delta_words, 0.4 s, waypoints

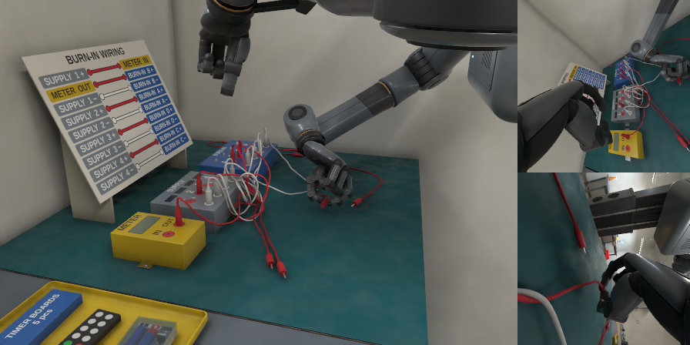R 135 393 869, -28 71 -65, 80 -20 -57, 0, tips 17 35 107, 25 58 109, 6 44 65, -13 41 58. L -54 131 706, -16 99 5, 21 9 -97, 7, tips 17 -30 108, 25 -63 109, 6 -44 75, -13 -40 66. Base. Camera 424, 0 35 94, 100 0 0

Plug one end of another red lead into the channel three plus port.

R left 27 up 48 away 4 tipaway 9 cw 7 tipright 5 open 1t502509496i499489494m500500499r500500500 L right 0 open 1t500500500i500500500m500500500r500500500 B500500500
